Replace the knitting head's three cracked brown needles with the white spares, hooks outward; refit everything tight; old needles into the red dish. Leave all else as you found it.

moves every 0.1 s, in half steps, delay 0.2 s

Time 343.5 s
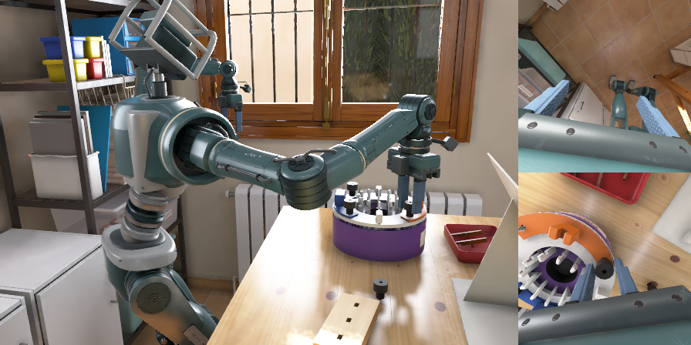C516 R581591482500600500550500414033e521563445 L472577662499600499549500413110e397516665

R500500500501392502500
R500500500501392502500
R500500500501392502500
R500500500501392502500
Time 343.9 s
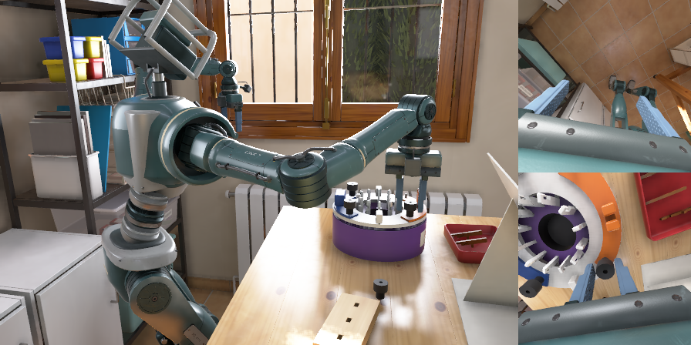C516 R582591482500600500598500479033e521562445 L472577662499600500549500413110e397516665

R500500500501392502500
R500500500501392502500
R500500500501392502500
R500500500501392502500
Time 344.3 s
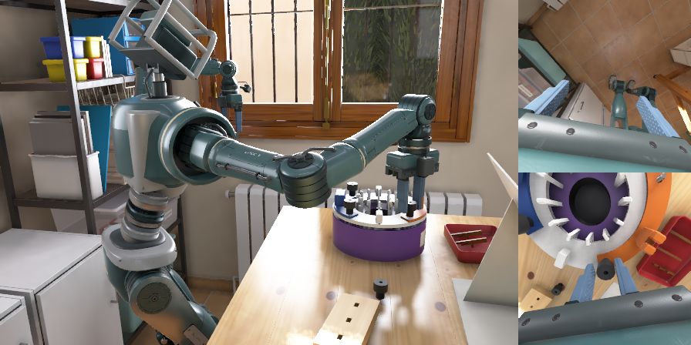C516 R582591482500600500582500557033e521562445 L472577662499600499549500413110e397516665

R500500500501392502500
R500500500501392502500
R500500500501406502488
R500500500501482502500
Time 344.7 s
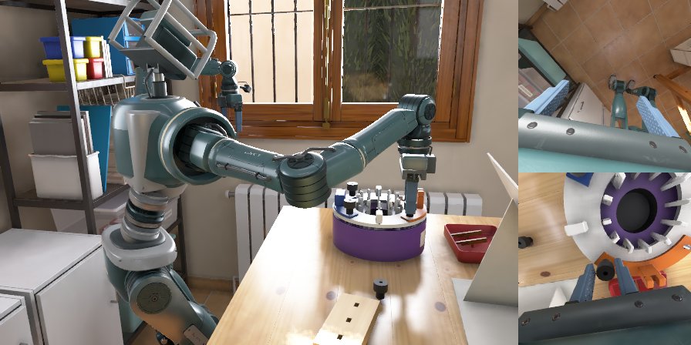C516 R581591482500600500514500599033e520562445 L472577662499600499549500413110e397516665

R500500500500564500500
R500500500499602498500
R500500500499610498500
R501500497497610499492
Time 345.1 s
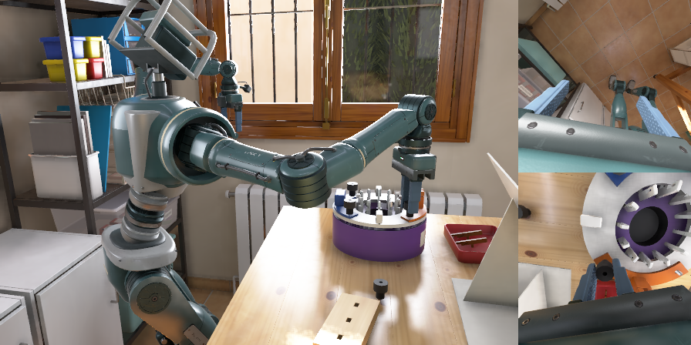C516 R581591482500600500498500600026e521562445 L472577662499600499549500413110e397516665

R501500497496610498500
R500500496496608498500
R500500496497608499500
R500500496496610500500e499494498
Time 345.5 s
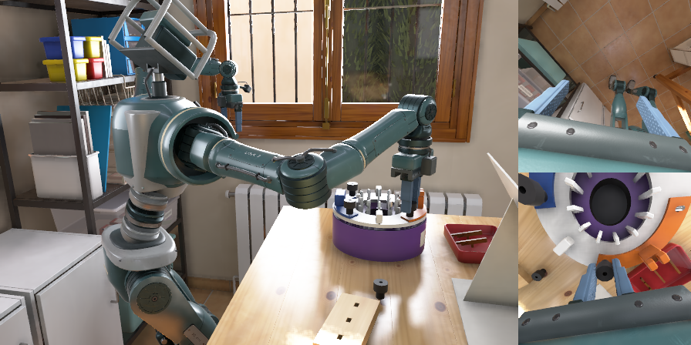C516 R582591483500600501573499569026e521562445 L472577663499600499549500413110e397516665

R497500495496610500500
R497500495496608500500
R497500495496608500500
R494500494496610500500
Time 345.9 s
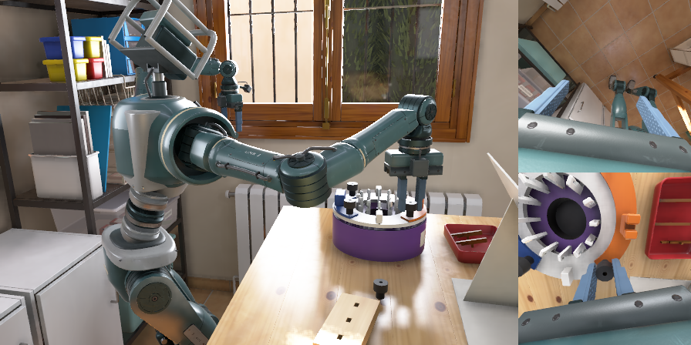C516 R582591483500600501600500504026e521562445 L472577663499600499549500413110e397516665

R494500494496610500500
R494500494496608500500
R492500495496608500500
R493500497496608500500
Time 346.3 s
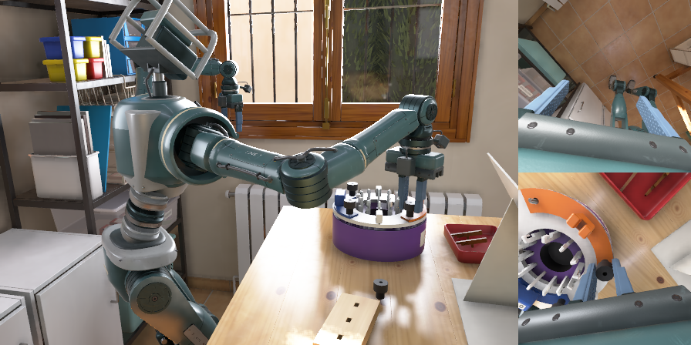C516 R582592483500600501563501422026e521562445 L472577663499600499549500413110e397516665

R492500498496608500500
R492500498496608500500
R492500498496608500500
R493500500497608502500
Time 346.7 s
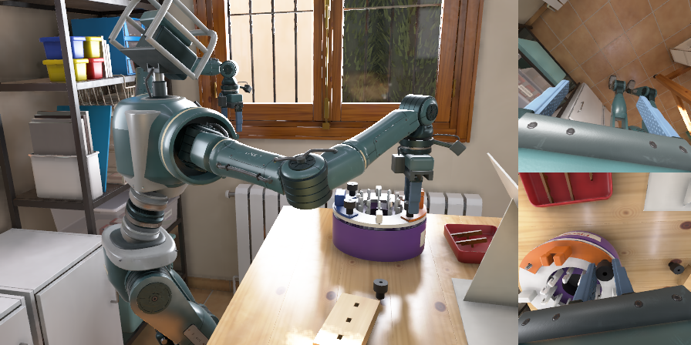C516 R582592482501600501485501401026e521562445 L472577662499600499549500413110e397516665

R493500500497608502500
R493500500497608502500
R494500502497608502500
R494500502497608502500
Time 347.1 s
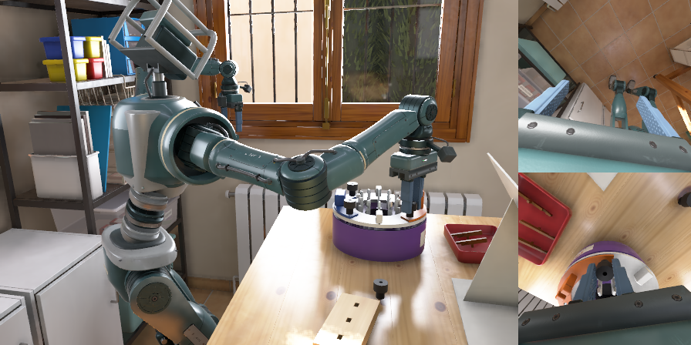C516 R582592482501600501417501444026e521563445 L472577662499600499549500413110e397516665

R494500502497608502500
R497500502498608501500
R497500502498600501500
R497500502498562501500
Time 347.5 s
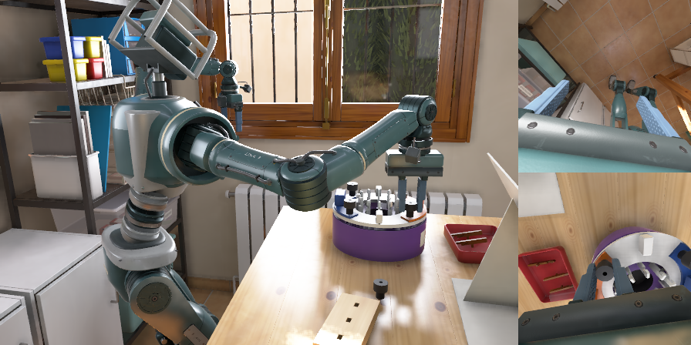C516 R582592482501600501403500523026e521563445 L472577662499600500549500413110e397516665

R498500501498522501500
hold
hold
R498500501498454501510
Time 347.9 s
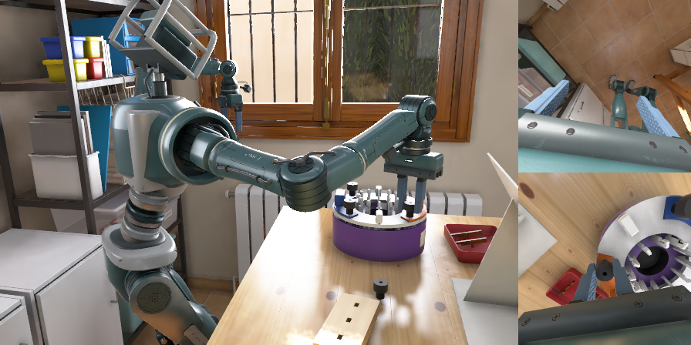C516 R582592482500600501424500565026e521564445 L472577662499600500549500413110e397516665

R498500501499408503507
R498500501499390503500
R500500500501390502500
R500500500501392502500e498492497
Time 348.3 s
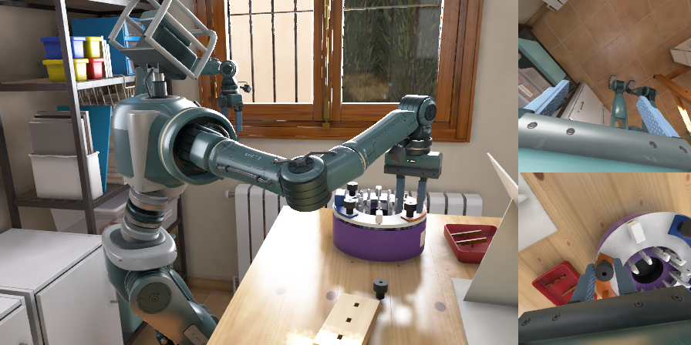C516 R581592482500600500407500537033e521564446 L472577662499600499549500413110e397516665

R500500500501392502500
R500498500503392501500
R500500500503392501500
R500500500501392502500
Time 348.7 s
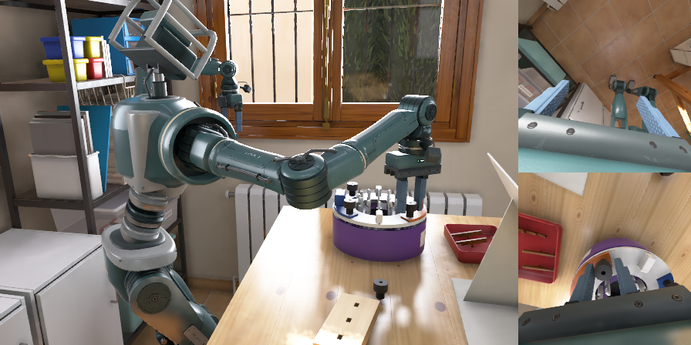C516 R581592482499600500406499466033e521563445 L472577662499600499549500413110e397516665

R500500500501392502500
R500500500501392502500
R500500500503392501500
R500500500503390501500
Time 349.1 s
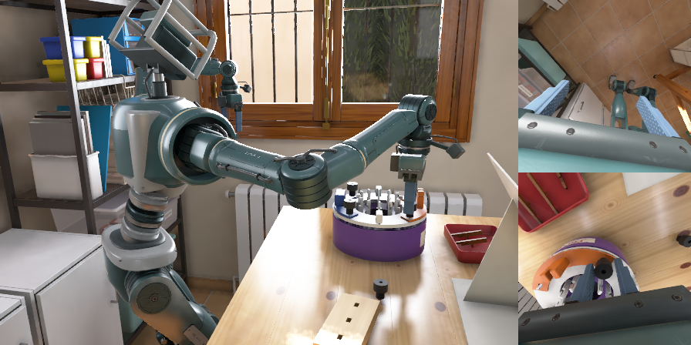C516 R581592482499600500471500404033e521563446 L472577662499600499549500413110e397516665

R500500500500390500500
R500500500500392500500
R500500500501392502500
R500500500501392502500
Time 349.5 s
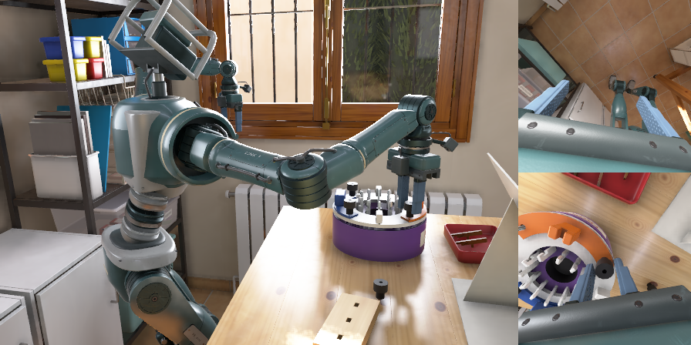C516 R581592482500600500542500409033e521562445 L472577662499600499549500413110e397516665

R500500500501392502500
R500500500501392502500
R500500500501392502500
R500500500501392502500
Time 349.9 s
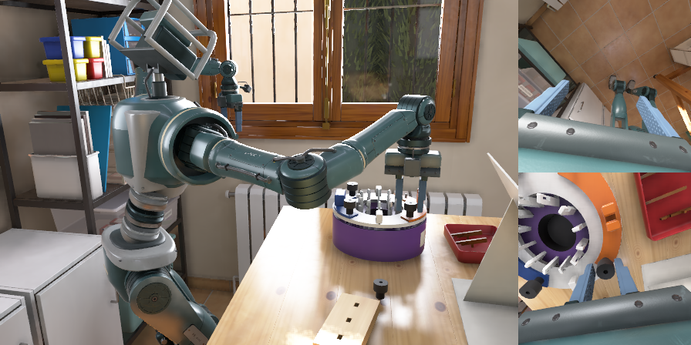C516 R581592482500600500598499479033e521562445 L472577662499600499549500413110e397516665

R500500500501392502500
R500500500501390502500
R500500500501390502500
R500500500501392502500
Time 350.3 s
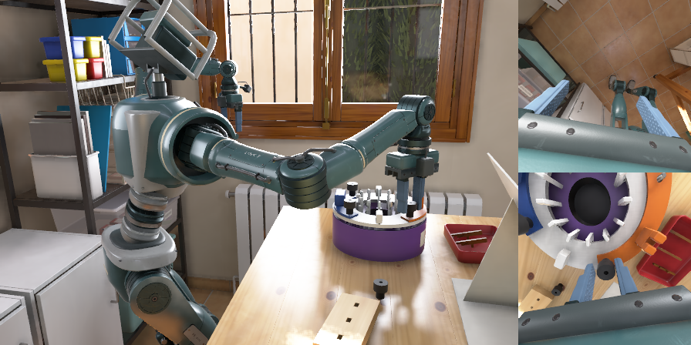C516 R581592482501600500582500557033e520562445 L472577662499600499549500413110e397516665

R500500500501392502500
R500500500501392502500
R500500500501406502488
R500500500500484500500
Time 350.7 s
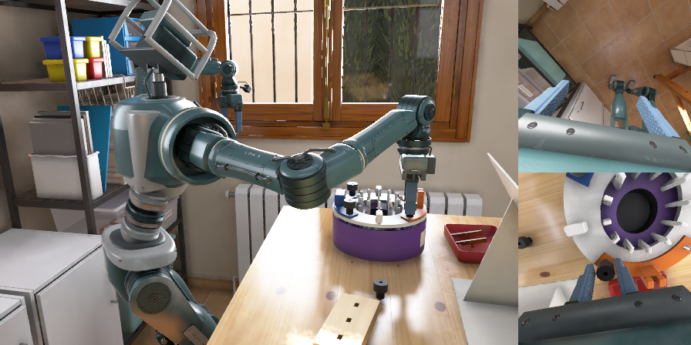C516 R581592482501600500513500599033e520562445 L472577662499600499549500413110e397516665

R500500500500566500500e499496498
R500500500499602498500
R502500499497608499500
R501500497497608499493
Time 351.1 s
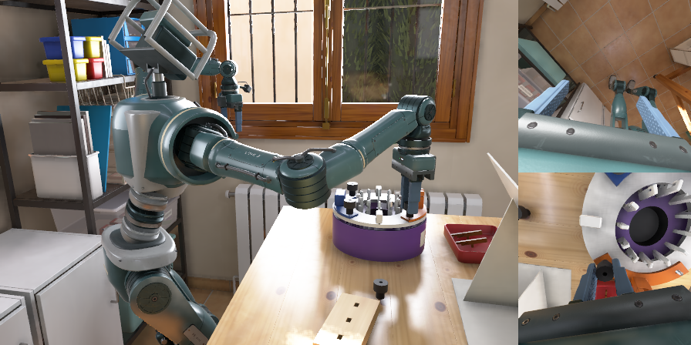C516 R581592482500600501499499600026e520562445 L472577662499600499549500413110e397516665

R501500497497610499504
R500500496497610499500
R500500496496608498500
R498500494494608499500
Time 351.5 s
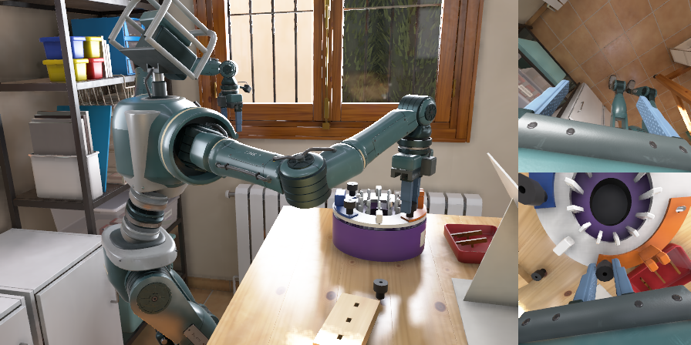C516 R582592483500600501572499569025e521562445 L472577663499600499549500413110e397516665

R498500494496610500500
R497500495497610499500
R496500493496610500500
R496500493496610500500
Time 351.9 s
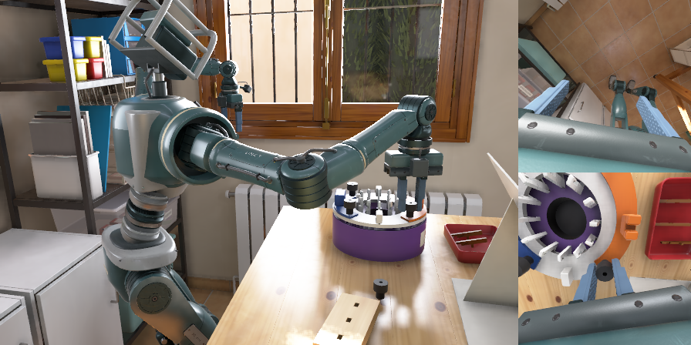C516 R582592483500600501600500494025e521563445 L472577663499600499549500413110e397516665

R494500494496608500500e498494497
R494500494496608500500
R492500495496608500500
R492500495496610500500
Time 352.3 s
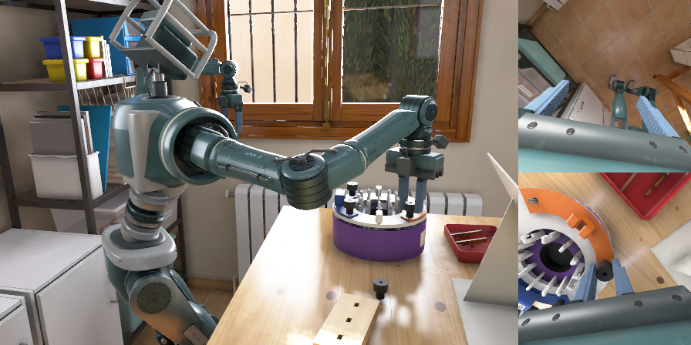C516 R582592483501600501563500422025e521562445 L472577663499600499549500413110e397516665

R491500496496608500500
R492500498496608500500
R492500498497608502500
R493500500497608502500
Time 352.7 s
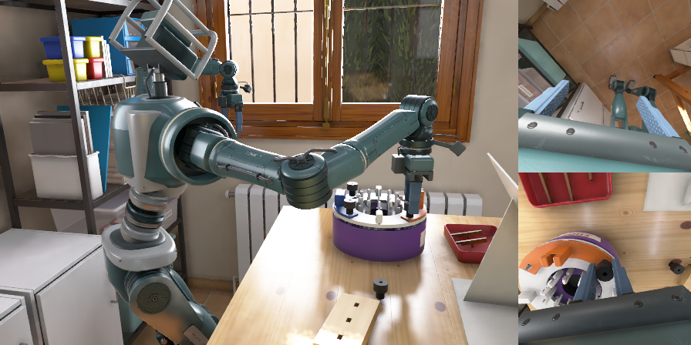C516 R582592482501600501495501400025e521562445 L472577662499600499549500413110e397516665

R493500500497608502500
R493500500497608502500
R494500502497608502500
R494500502497608502500
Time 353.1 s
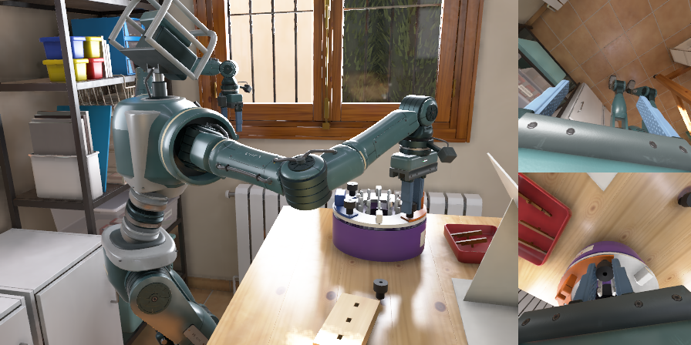C516 R582592482501600501417501444025e521563445 L472577662499600500549500413110e397516665

R495500503498608501500
R497500502497608499500
R497500502497600499500
R497500502498562501500
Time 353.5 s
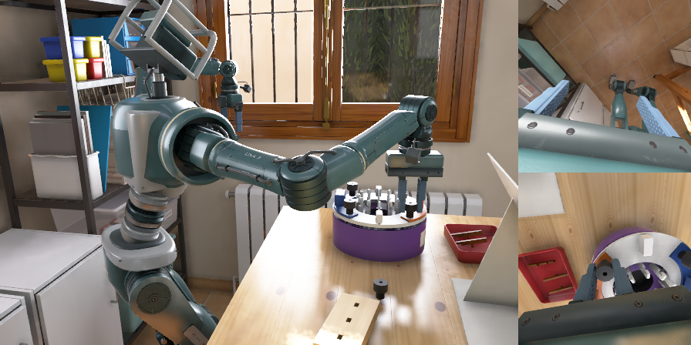C516 R582592482500600501403500523025e521563445 L472577662499600500549500413110e397516665

R498500501498522501500
hold
hold
R498500501500454500510
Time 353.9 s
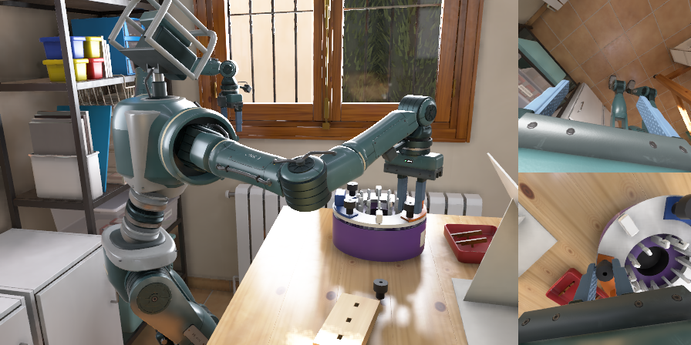C516 R582592482500600501425500566025e521563445 L472577662499600500549500413110e397516665

R498500501501406502507
R498500501501390502500
R500500500501390502500
R500500500501392502500
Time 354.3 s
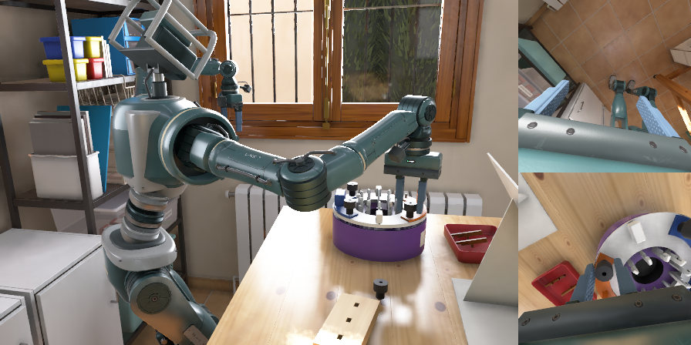C516 R581592482500600501407500537033e521563445 L472577662499600499549500413110e397516665

R500500500501392502500
R500500500500390500500e498492497
R500500500500390500500
R500498500501392502500
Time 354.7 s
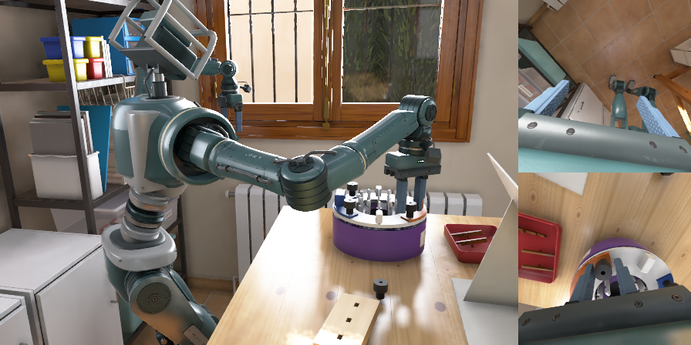C516 R581592482499600500410500456032e521563446 L472577662499600499549500413110e397516665

R500500500501392502500
R500500500501390502500
R500500500501390502500
R500500500501392502500
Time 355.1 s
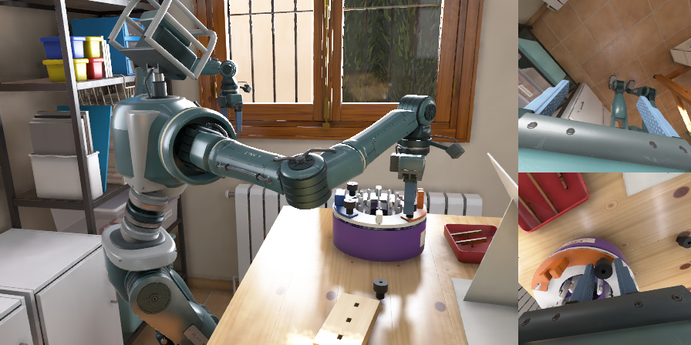C516 R581592482500600500472500404032e521562445 L472577662499600499549500413110e397516665

R500500500501392502500
R500500500501390502500
R500500500502390503500
R500500500502392503500
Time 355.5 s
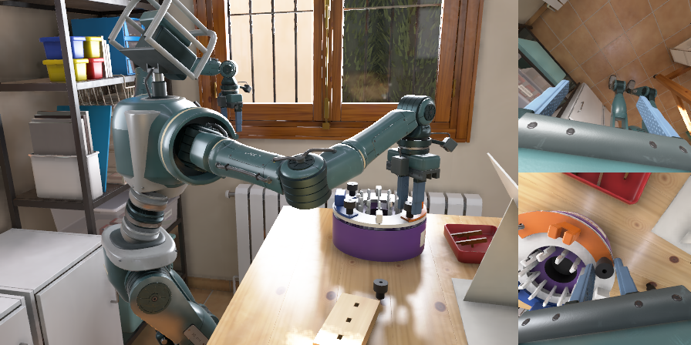C516 R581592482500600499542499409032e521562445 L472577662499600499549500413110e397516665

R500500500503392501500
R500500500503390501500
R500500500501406502488
R501500502500484500500
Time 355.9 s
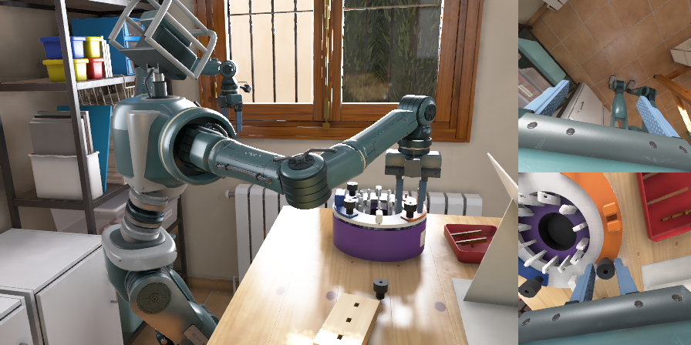C516 R581592482500600500598500480032e521562445 L472577662499600499549500413110e397516665

R498500501500566500500
R497500499499602498500
R497500499497610499500
R497500499497612499493
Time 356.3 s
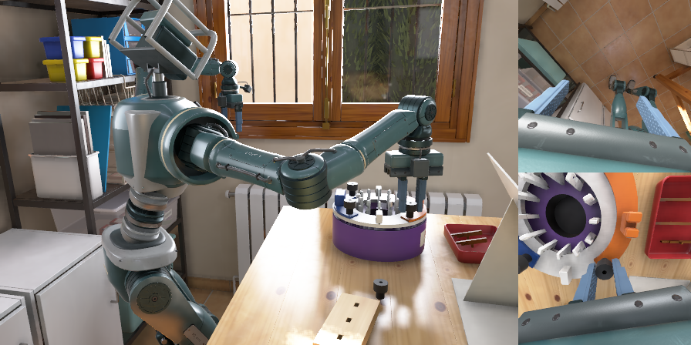C516 R582592482501600500600499496026e521562445 L472577662499600499549500413110e397516665

R497500499499612498500
R497500499499612498500e498494497
R497500499497612499500
R497500499496614498500
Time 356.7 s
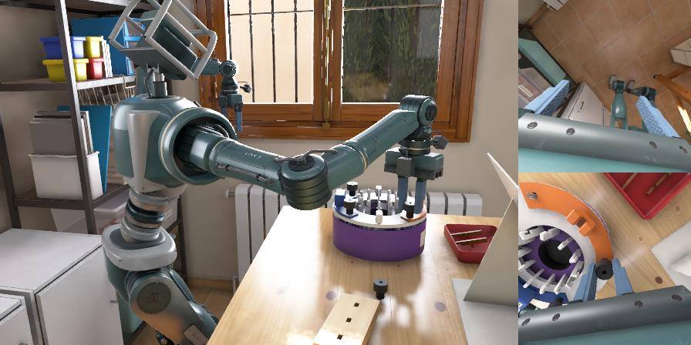C516 R582592482500600500565500424026e521563445 L472577662499600499549500413110e397516665

R497500499496612498500
R497500499497612499500
R496500498497608499504
R496500498496588500500
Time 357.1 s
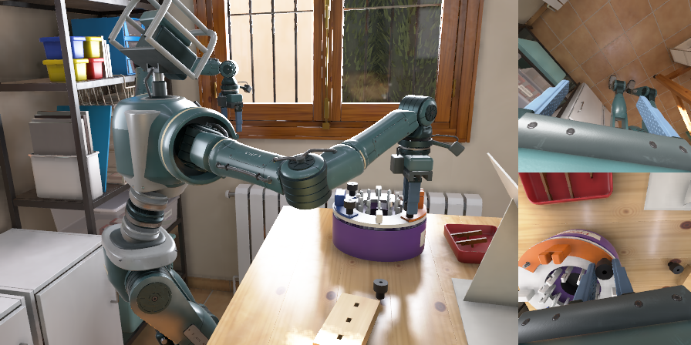C516 R582592483500600501487501401026e521562445 L472577662499600500549500413110e397516665

R496500498496568500500
R496500498496560500500
R496500498497556502500
R496500498498556501500
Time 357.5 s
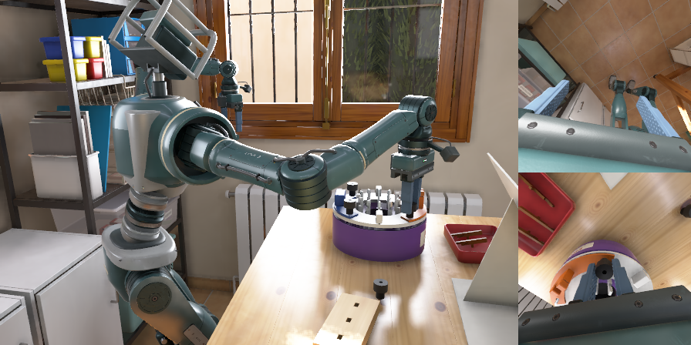C516 R582592483500600501429501430026e521563445 L472577662499600499549500413110e397516665

R496500498498558501500
R496500498498558501500
R496500498498554501500
R496500498498542501500
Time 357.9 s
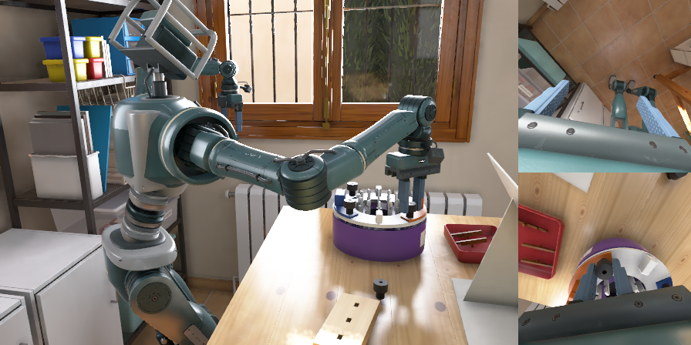C516 R582592483501600501409501459026e521563445 L472577662499600499549500413110e397516665

R496500498497530502500
R499500498500492500500
hold
hold
